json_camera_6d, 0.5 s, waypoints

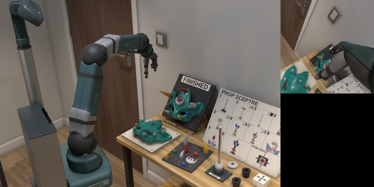R 57 -111 1885, 5 89 45, 51 -42 76, 54, tips 15 -2 125, 15 89 126, 6 43 75. Base. Camera 1906, -6 -89 -46
{"arm": {"position": [0.057, -0.111, 1.885], "rotation": [-0.861, -0.193, 0.471, 0.507, -0.415, 0.756], "gripper": 0.054, "thumb": [0.015, -0.002, 0.125], "index": [0.015, 0.089, 0.126], "middle": [0.006, 0.043, 0.075]}, "base": [0.000, 0.000, 0.000]}

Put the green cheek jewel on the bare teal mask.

{"arm": {"position": [0.101, -0.019, 1.832], "rotation": [-0.780, -0.247, 0.575, 0.625, -0.348, 0.698], "gripper": 0.027, "thumb": [0.015, 0.015, 0.125], "index": [0.015, 0.070, 0.126], "middle": [0.007, 0.044, 0.075]}, "base": [0.000, 0.000, 0.000]}
